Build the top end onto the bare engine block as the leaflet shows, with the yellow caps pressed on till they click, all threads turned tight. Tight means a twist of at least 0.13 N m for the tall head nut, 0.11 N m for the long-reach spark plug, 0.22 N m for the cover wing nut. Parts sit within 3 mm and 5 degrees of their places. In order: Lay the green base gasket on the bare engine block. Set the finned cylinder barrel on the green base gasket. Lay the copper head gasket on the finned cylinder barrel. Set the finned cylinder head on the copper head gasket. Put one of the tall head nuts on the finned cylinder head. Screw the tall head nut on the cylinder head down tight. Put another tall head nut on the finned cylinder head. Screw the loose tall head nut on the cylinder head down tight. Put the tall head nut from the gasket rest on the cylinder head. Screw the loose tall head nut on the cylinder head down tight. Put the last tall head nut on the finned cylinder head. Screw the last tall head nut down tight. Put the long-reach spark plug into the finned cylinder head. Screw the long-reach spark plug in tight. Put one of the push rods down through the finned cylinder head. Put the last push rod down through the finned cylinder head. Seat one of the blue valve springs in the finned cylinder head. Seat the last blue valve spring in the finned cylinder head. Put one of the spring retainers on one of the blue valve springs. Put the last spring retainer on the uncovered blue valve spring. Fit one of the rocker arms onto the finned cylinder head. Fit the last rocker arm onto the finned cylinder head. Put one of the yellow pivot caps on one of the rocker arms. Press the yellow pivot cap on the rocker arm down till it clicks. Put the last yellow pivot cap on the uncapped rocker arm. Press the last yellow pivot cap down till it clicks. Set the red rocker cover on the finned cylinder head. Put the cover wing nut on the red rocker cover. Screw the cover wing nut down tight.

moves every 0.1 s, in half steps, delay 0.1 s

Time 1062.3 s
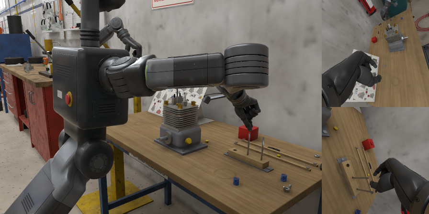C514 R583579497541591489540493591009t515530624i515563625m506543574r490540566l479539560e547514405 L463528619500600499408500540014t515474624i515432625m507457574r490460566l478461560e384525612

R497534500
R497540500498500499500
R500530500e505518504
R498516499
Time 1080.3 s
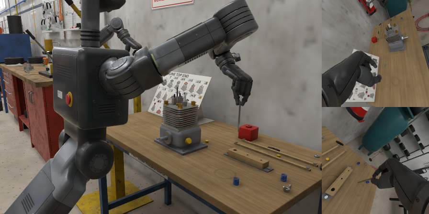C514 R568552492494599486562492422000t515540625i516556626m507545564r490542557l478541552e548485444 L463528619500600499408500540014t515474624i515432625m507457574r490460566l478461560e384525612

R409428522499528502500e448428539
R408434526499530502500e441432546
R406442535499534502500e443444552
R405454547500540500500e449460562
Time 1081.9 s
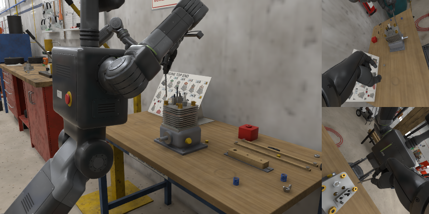C514 R505531543482598500447490416000t515540625i516556626m507545564r490542557l478541552e525478491 L463528619500600499408500539014t515474624i515432625m507457574r490460566l478461560e384524612

R530538530502524501500e531564516
R511534508e521540506
Re510520503
R498502499
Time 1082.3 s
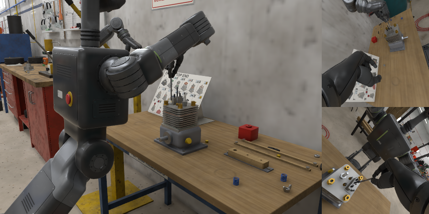C514 R511537552481598503432489427000t515540625i516556626m507545564r490542557l478541552e531491495 L463528619500600499408500540014t515474624i515432625m507457574r490460566l478461560e384525612

hold
hold
hold
Rt502508498i501491497
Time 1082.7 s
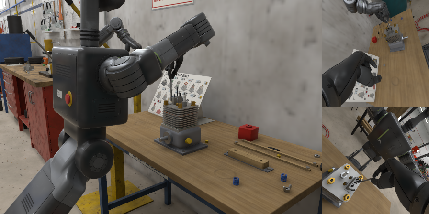C514 R511538552481598504432490427000t515540625i516556626m507545564r490542557l478541552e531491495 L463528619500600499408500540014t515474624i515432625m507457574r490460566l478461560e384524612

hold
R501500496
hold
hold
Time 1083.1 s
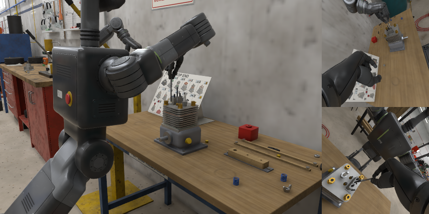C514 R511538552481598504432490427000t516540625i516556626m507545564r490542557l478541552e531491495 L463528619500600499408500540014t515474624i515432625m507457574r490460566l478461560e384524612

hold
hold
hold
hold
R500502503
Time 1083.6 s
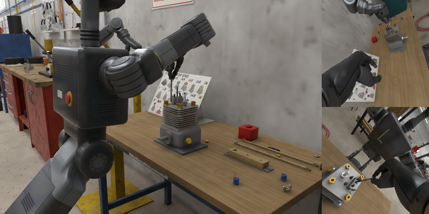C514 R511538552481598504432490427000t516540625i516556626m507545564r490542557l478541552e532491495 L463528619500600499408500540014t515474624i515432625m507457574r490460566l478461560e384524612

R504506508e497518510
R504510505e502522507
R502508501e504518505
R500506497e504514501
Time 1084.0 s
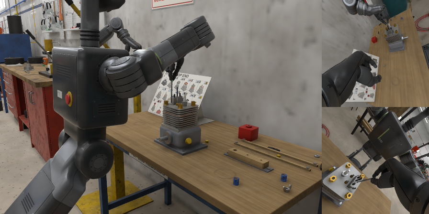C514 R512540553481598504432490427000t516540625i516556626m507545564r490542557l478541552e532494496 L463528619500600499408500539014t515474624i515432625m507457574r490460566l478461560e384525612

R498510496e506516499
R499526494e508518499
R500540497e509524502
R500550497e507522500
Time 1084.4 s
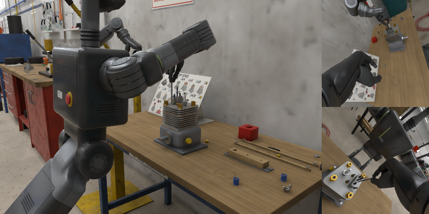C514 R512543553481598504432490427000t516540625i516556626m507545564r490542557l478541552e533497496 L463528619500600499408500540014t515474624i515432625m507457574r490460566l478461560e384525612

R500550497e506524505
R501552496
R500550497
R500540497
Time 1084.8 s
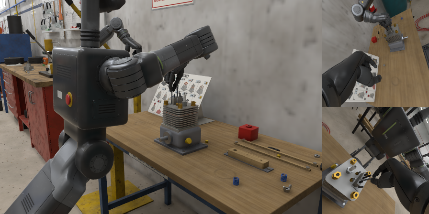C514 R512554553481598504432490427000t516540625i516556626m507545564r490542557l478541552e535502497 L463528619500600499408500540014t515474624i515432625m507457574r490460566l478461560e384525612

R498532499t499509497
R500518497
hold
R500500500
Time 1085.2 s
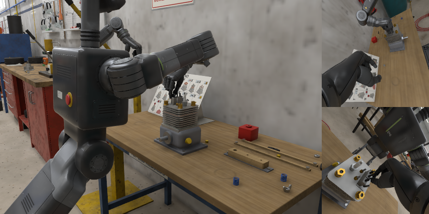C514 R512560553481598504432490427000t516540625i516556626m507545564r490542557l478541552e536505497 L463528619500600499408500540014t515474624i515432625m507457574r490460566l478461560e384525612

hold
R498500499
Rt500503499i501495499
Rt500499500i500499500
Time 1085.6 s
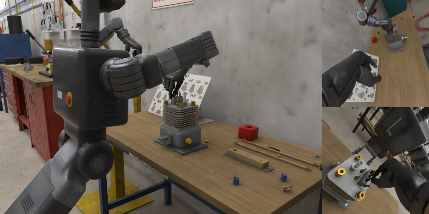C514 R512560553481598504432490427000t515541625i516557626m507545564r490542557l478541552e536505497 L463528619500600499408500540014t515474624i515432625m507457574r490460566l478461560e384525612

Ri500501500
Rt500498500i500501499
Rt500498500i500502499
Rt500497500i500503500
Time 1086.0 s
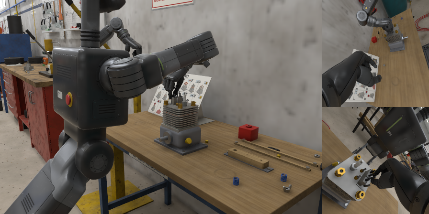C514 R512561553481598504432490427000t516539625i516559626m507545564r490542557l478541552e536505497 L463528619500600499408500540014t515474624i515432625m507457574r490460566l478461560e384525612

Rt500493500i499505500m500500502r500500502l500500502
Ri499503500m500497504r500500504l500500503
Rt500496500i499500500m500498505r500499503l501498505
Ri500499500m500500503l500499503
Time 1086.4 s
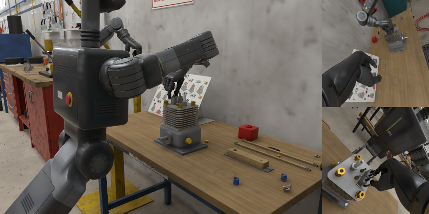C514 R512561553481598504432490427006t515533625i515563626m507543567r490542560l478541555e536505497 L463528619500600499408500540014t515474624i515432625m507457574r490460566l478461560e384525612

Rm500500502r500500502
Rm500500502r500500502l500500502
Ri500499500
Rm500500502r500500502
Rm499500502r500500502
R500494497m499500502l501499501
R500470497m500500502r500500502
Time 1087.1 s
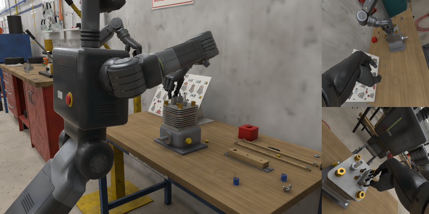C514 R512561553481598504432490427005t515532625i515561626m507543572r490541564l478540559e536505497 L463528619500600499408500540014t515474624i515432625m507457574r490460566l478461560e384525612

R500442497m500501502r500499501
R500426497r500499501
R500424497
R500426497
